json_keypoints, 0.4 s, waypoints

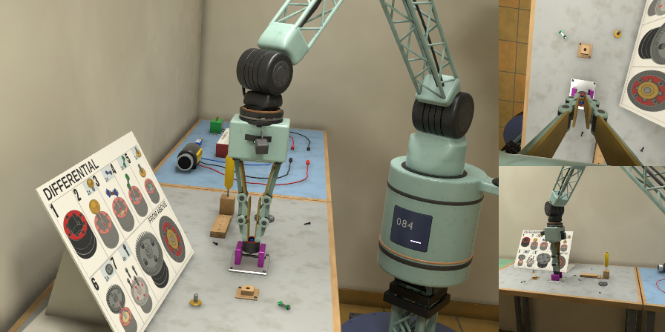R 855 -32 82, 0 0 -100, 57 -82 0, 13. Base. Camera 1839 758 584, -74 -61 -28, -65 76 7
{"arm": {"points": [855.4, -32.0, 201.9, 845.9, -18.0, 82.0, 865.0, -45.3, 81.9]}, "base": [0.0, 0.0, 0.000]}

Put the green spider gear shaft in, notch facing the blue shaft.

{"arm": {"points": [855.7, -31.6, 207.4, 846.2, -17.6, 87.5, 865.3, -44.9, 87.4]}}
